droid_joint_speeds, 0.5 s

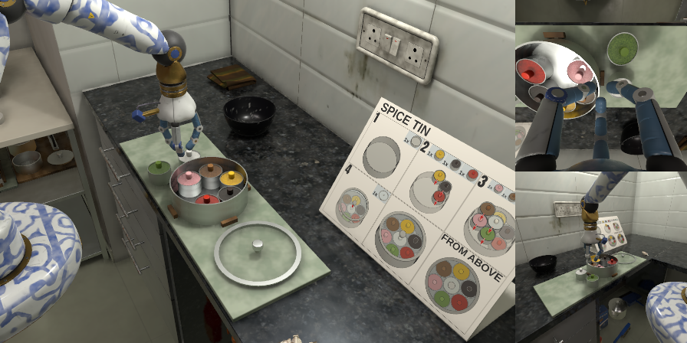R joints -37 30 -30 100 17 54 -60, 515 108 120, 1 0 -100, 51 86 0, 20, tips 0 -18 147, 15 9 147, -16 9 147. Torso joints 541. Base. Camera 179 -788 766, 42 68 -61, 85 -52 0

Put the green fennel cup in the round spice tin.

[-0.28, -0.11, -0.03, 0.29, -0.01, -0.18, 0.19, 0.86, 0.000, 0.000, 0.000, 0.000, 0.000, 0.000, 0.000, 0.000, 0.000, -0.001, 0.000, 0.000, 0.000]
